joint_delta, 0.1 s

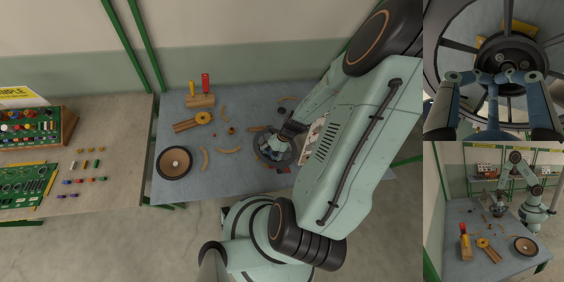R joints 25 34 130 13 20 68, 305 -133 60, -9 9 -99, -26 -96 -6, 5, tips 0 -11 131, 10 5 131, -9 5 131. Torso joints 317. Base. Camera 34 203 751, 48 -5 -87, -10 -99 0

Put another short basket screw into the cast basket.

R500500500501499498498t500499501i499500500m500500499 B500500500
